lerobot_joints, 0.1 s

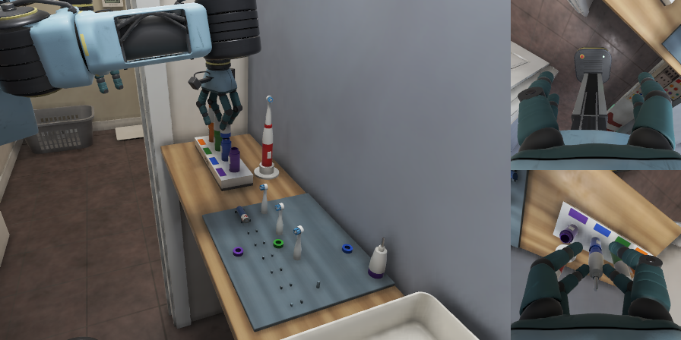R joints 99 42 -105 92 96 -81 -38, 515 -197 151, 0 0 -100, 8 100 0, 35, tips 19 -25 131, 19 25 131, -19 16 130, -19 -16 130. L joints 102 11 -79 115 -74 97 16, 283 -35 278, 0 0 -100, 0 -100 0, 112, tips 19 66 131, 19 -66 131, -19 -66 131, -19 66 131. Torso joints 763. Base. Camera -175 -763 494, 73 48 -48, 56 -83 2
{"right_j1.pos": 98.7, "right_j2.pos": 42.4, "right_j3.pos": -104.7, "right_j4.pos": 91.8, "right_j5.pos": 95.8, "right_j6.pos": -80.8, "right_j7.pos": -37.6, "right_grip.pos": 31, "right_thumb_x.pos": 18.6, "right_thumb_y.pos": -25.4, "right_thumb_z.pos": 130.9, "right_index_x.pos": 18.6, "right_index_y.pos": 25.5, "right_index_z.pos": 131.3, "right_middle_x.pos": -18.6, "right_middle_y.pos": 16.5, "right_middle_z.pos": 130.0, "right_ring_x.pos": -18.6, "right_ring_y.pos": -16.4, "right_ring_z.pos": 129.6, "left_j1.pos": 101.8, "left_j2.pos": 11.2, "left_j3.pos": -78.6, "left_j4.pos": 115.1, "left_j5.pos": -73.6, "left_j6.pos": 97.3, "left_j7.pos": 16.1, "left_grip.pos": 100, "left_thumb_x.pos": 18.6, "left_thumb_y.pos": 66.1, "left_thumb_z.pos": 131.0, "left_index_x.pos": 18.6, "left_index_y.pos": -66.1, "left_index_z.pos": 131.0, "left_middle_x.pos": -18.6, "left_middle_y.pos": -66.1, "left_middle_z.pos": 131.0, "left_ring_x.pos": -18.6, "left_ring_y.pos": 66.1, "left_ring_z.pos": 131.0, "t1.pos": 763.0, "forward.pos": 0.0, "left.pos": 0.0, "turn_left.pos": 0.0}

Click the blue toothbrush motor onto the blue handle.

{"right_j1.pos": 97.8, "right_j2.pos": 42.7, "right_j3.pos": -105.1, "right_j4.pos": 92.3, "right_j5.pos": 94.6, "right_j6.pos": -79.4, "right_j7.pos": -37.2, "right_grip.pos": 31, "right_thumb_x.pos": 18.6, "right_thumb_y.pos": -25.6, "right_thumb_z.pos": 131.2, "right_index_x.pos": 18.6, "right_index_y.pos": 26.0, "right_index_z.pos": 131.4, "right_middle_x.pos": -18.6, "right_middle_y.pos": -2.4, "right_middle_z.pos": 122.0, "right_ring_x.pos": -18.6, "right_ring_y.pos": 2.4, "right_ring_z.pos": 121.6, "left_j1.pos": 101.8, "left_j2.pos": 11.2, "left_j3.pos": -78.6, "left_j4.pos": 115.1, "left_j5.pos": -73.6, "left_j6.pos": 97.3, "left_j7.pos": 16.1, "left_grip.pos": 100, "left_thumb_x.pos": 18.6, "left_thumb_y.pos": 66.1, "left_thumb_z.pos": 131.0, "left_index_x.pos": 18.6, "left_index_y.pos": -66.1, "left_index_z.pos": 131.0, "left_middle_x.pos": -18.6, "left_middle_y.pos": -66.1, "left_middle_z.pos": 131.0, "left_ring_x.pos": -18.6, "left_ring_y.pos": 66.1, "left_ring_z.pos": 131.0, "t1.pos": 763.0, "forward.pos": 0.1, "left.pos": 0.2, "turn_left.pos": 0.0}
